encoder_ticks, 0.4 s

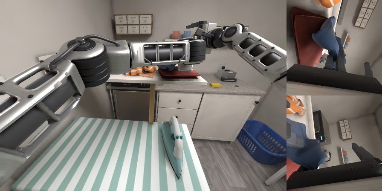R joints 96 11 -59 37 96 -32 -116, 759 -44 1367, 78 62 -8, 7 4 100, 110. L joints 110 -1 -101 60 38 -65 -5, 696 -21 1295, 97 9 -24, 23 5 97, 9. Torso joints 484. Base. Head 14 29. Camera 128 22 1384, 85 22 -48, 25 -97 0
3136,2169,1382,2472,3138,1684,725,110,3298,2038,897,2731,2481,1307,1991,9,484,0,0,2048,2210,2373

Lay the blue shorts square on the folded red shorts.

3133,2166,1374,2455,3114,1721,738,110,3293,2033,896,2718,2479,1314,1987,5,484,0,0,2048,2211,2372
